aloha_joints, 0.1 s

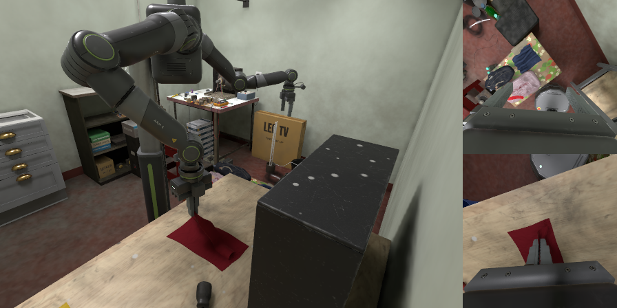R joints -55 66 108 57 -45 63, 102 -533 62, -1 0 -100, 84 55 0, 2. L joints 45 9 58 11 -102 6, 641 234 146, 0 0 -100, 0 -100 0, 110. Torso joints 925. Camera 132 -1117 534, 12 89 -44, 99 -12 3
[0.779, 0.160, 1.016, 0.189, -1.777, 0.104, 1.00, -0.957, 1.158, 1.888, 0.992, -0.789, 1.095, 0.02, 0.925]

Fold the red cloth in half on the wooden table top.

[0.780, 0.160, 1.014, 0.189, -1.776, 0.104, 1.00, -0.967, 1.120, 1.835, 1.003, -0.757, 0.898, 0.01, 0.925]
